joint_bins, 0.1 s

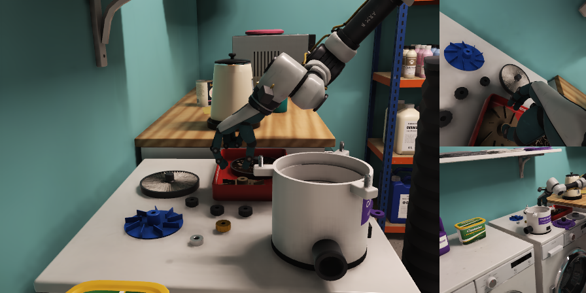R joints -13 43 106 5 -90 92, 329 -525 74, 0 0 -100, 17 -99 0, 35, tips 15 22 124, 24 71 125, 6 72 125, -10 40 66, -21 39 59. Torso joints 460. Base. Camera 1071 -185 354, -86 -43 -28, -44 90 -3

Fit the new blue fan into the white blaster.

144 125 117 127 130 110 93 128 128 128 128 128 128 128 128 128 128 128 128 128 128 128 128 128 128 128
